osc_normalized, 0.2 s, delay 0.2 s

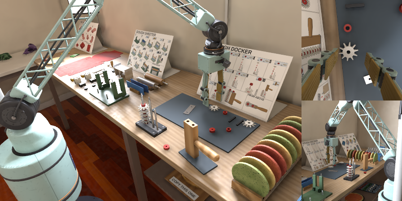R 791 -399 70, -2 1 -100, -98 21 2, 70. Camera -23 -1017 672, 50 71 -50, 76 -63 -13

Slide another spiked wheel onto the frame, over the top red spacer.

[0.000, 0.000, 0.000, 0.008, 0.005, 0.001, 0.21]
